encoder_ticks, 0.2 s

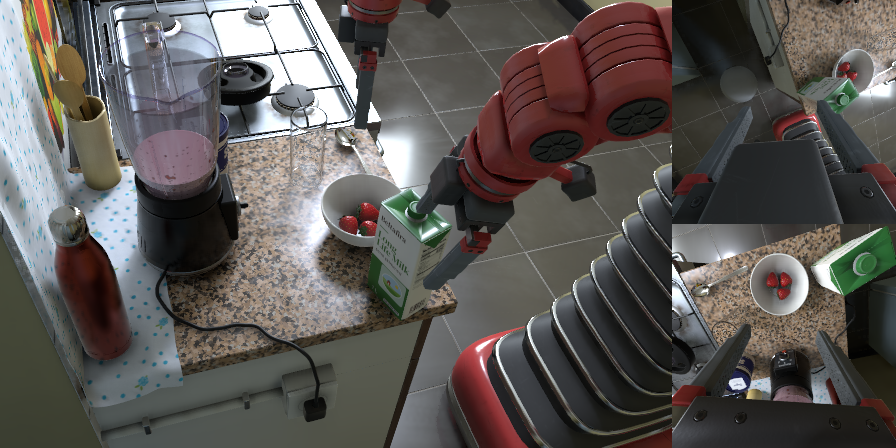R joints 47 32 -34 6 5 -38 43, 652 -126 293, 0 0 -100, 34 94 0, 80. L joints 57 31 -32 7 19 -37 1, 679 168 330, 11 -26 -96, -26 -94 23, 80. Torso joints 850. Camera 948 553 846, -25 -62 -74, -95 30 7
2588,2409,1660,2111,2107,1615,2536,80,2697,2403,1685,2127,2260,1633,2056,80,850

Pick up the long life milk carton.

2546,2404,1669,2116,2094,1610,2670,80,2749,2364,1673,2134,2247,1650,1921,80,850
